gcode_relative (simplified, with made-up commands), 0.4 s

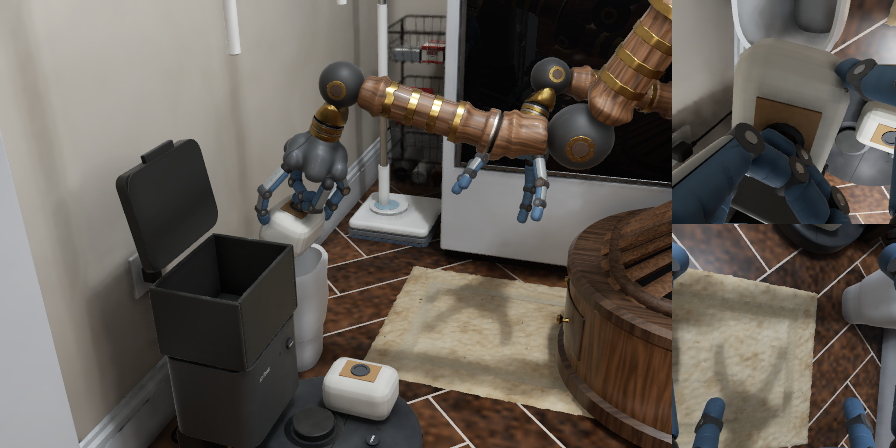R 455 25 380, 27 52 -81, 84 -54 -6, 195, tips 0 -110 179, 109 0 179, 0 109 179, -109 0 179. L 799 280 415, 36 3 -93, -55 -80 -24, 120, tips 0 71 179, -26 0 110, 0 -69 180, 15 0 140. Camera 240 1444 1013, 34 -83 -44, -93 -36 -4

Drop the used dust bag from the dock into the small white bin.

T1 G91 G1 X0.2 Y-0.3 Z-0.2
T2 G91 G1 X44.9 Y-58.5 Z-56.6 A-1.1 B1.1 C-1.6 S105.6
